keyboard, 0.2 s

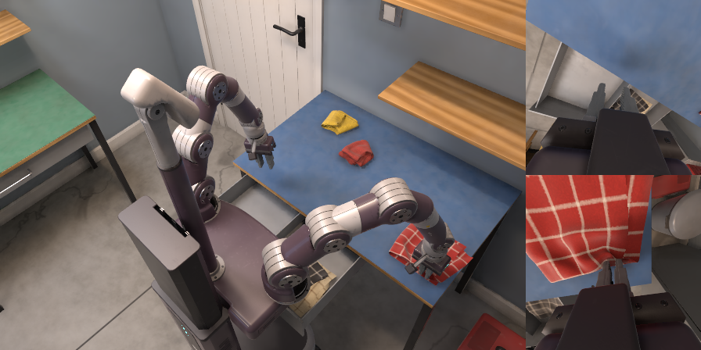R 393 1279 651, 4 100 4, 70 0 -72, 10. L -95 1172 1047, 14 99 -3, 93 -14 -35, 30. Base. Camera 2066, -7 76 65, 100 9 0

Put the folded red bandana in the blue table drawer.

R> r15 w2 z8
